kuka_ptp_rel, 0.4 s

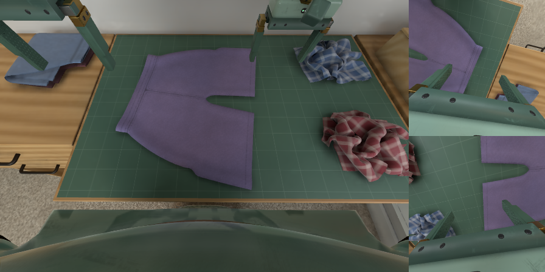R joints 130 38 -106 101 -105 103 -152, 541 -178 914, 0 0 -100, 1 100 0, 110. L joints 144 54 -99 123 158 -117 108, 424 219 995, 0 0 -100, 1 100 0, 108. Torso joints 167. Base. Head 0 66. Camera 208 0 1174, 41 0 -91, 0 -100 0

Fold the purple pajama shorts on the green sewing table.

R: PTP_REL {A1 -2.63, A2 -2.93, A3 0.32, A4 -6.48, A5 -0.94, A6 -0.13, A7 11.75}
R: GRIP(96.0)
L: PTP_REL {A1 -9.03, A2 -2.82, A3 3.65, A4 -5.08, A5 -6.19, A6 -0.37, A7 -16.45}
L: GRIP(96.0)
